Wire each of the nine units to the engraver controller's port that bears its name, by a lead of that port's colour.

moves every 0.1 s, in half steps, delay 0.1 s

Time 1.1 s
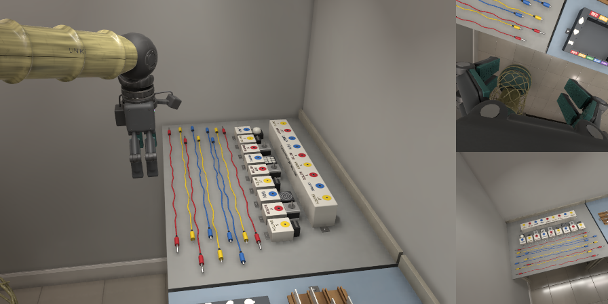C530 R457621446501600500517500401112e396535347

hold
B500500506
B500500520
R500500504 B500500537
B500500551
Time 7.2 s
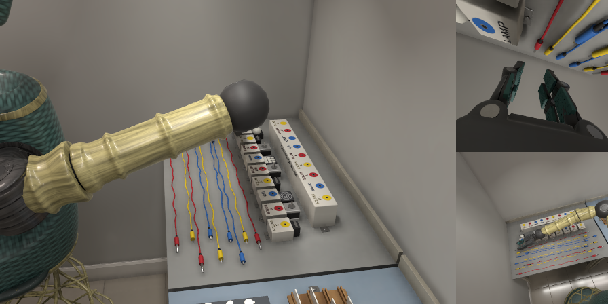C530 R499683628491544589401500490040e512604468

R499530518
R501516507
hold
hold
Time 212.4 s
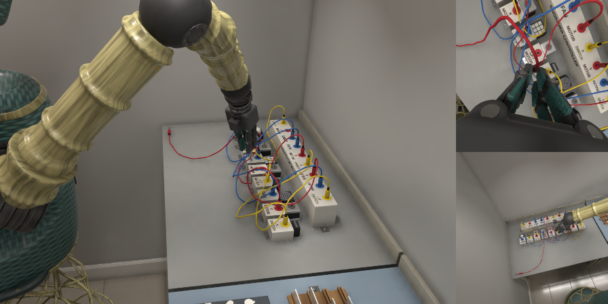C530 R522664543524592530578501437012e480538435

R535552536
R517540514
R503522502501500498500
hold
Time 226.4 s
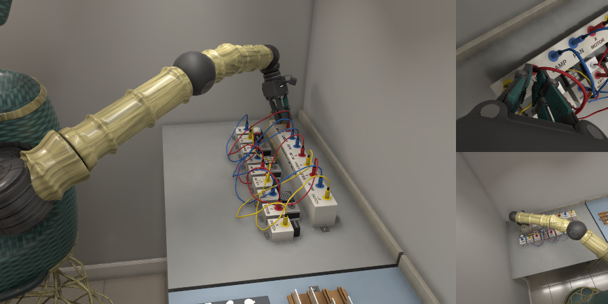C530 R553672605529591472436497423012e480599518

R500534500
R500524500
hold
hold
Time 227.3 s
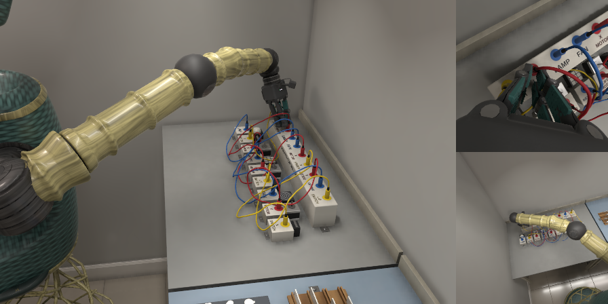C530 R553675605529592472436496423012e480600517

hold
R500498500500500500512
hold
hold
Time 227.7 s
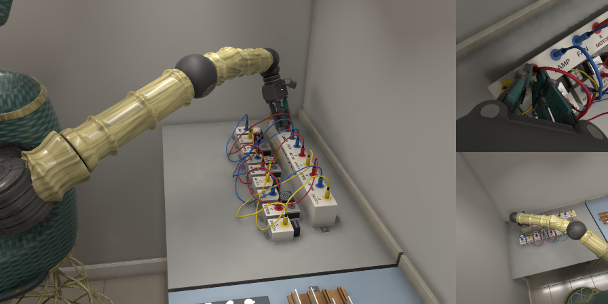C530 R553675605529592472436496423024e481600517

hold
R498492499
R498480499
R498456499
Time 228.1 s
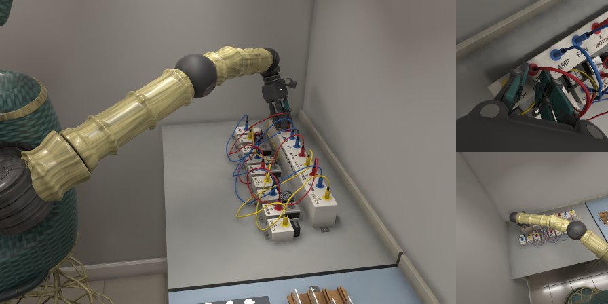C530 R553674605529592472436496423024e480599517

R497430501
R496408500
R489394499e488458493
R481394496
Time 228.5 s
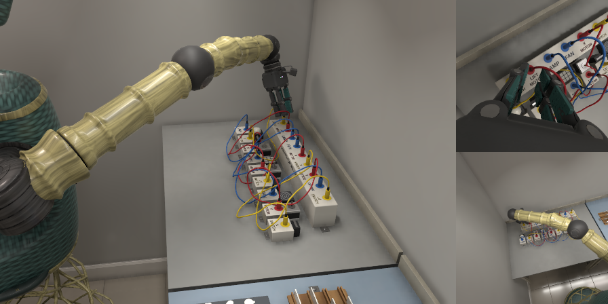C530 R552654605529592472436496423024e478590516

R475404495
R472426496
R476456498499500502500
R488480498
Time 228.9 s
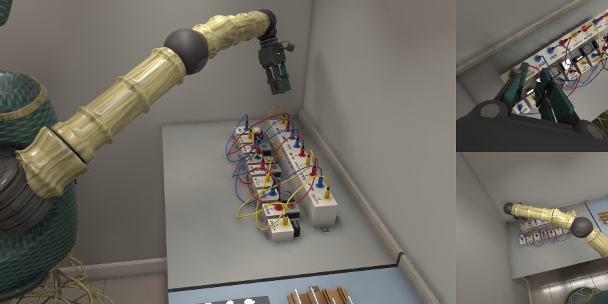C530 R547639604529592472436497423024e474580514

R497492498
R498498499500500500540
R497500501500500500540
R500502500500500500540
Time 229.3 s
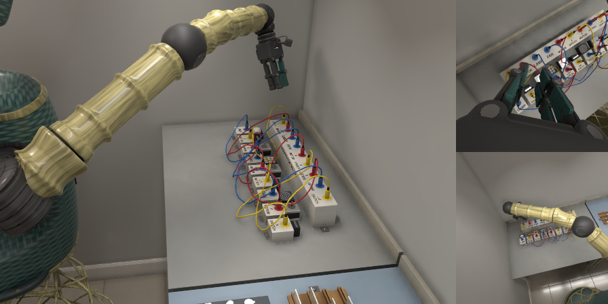C530 R546637604528592472436496423038e474579514

R500502500500500500540
R500500500500500500518
hold
hold
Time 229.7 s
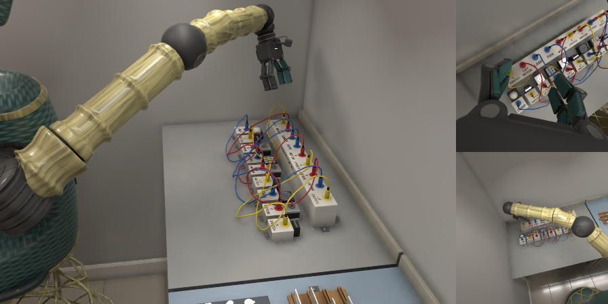C530 R546637604528592472436496423080e474579514

hold
hold
hold
hold
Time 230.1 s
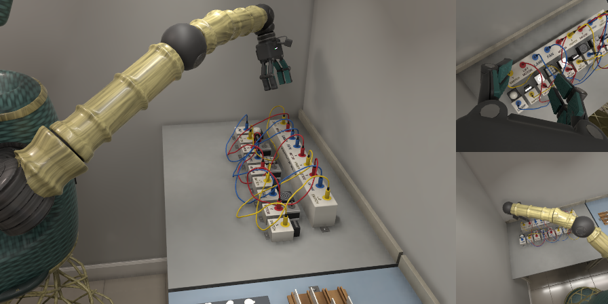C530 R546637604528592472436496423080e474579514

hold
hold
hold
hold
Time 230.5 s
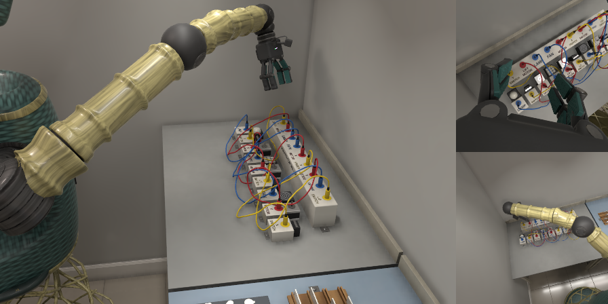C530 R546637604528592472436496423080e474579514

done
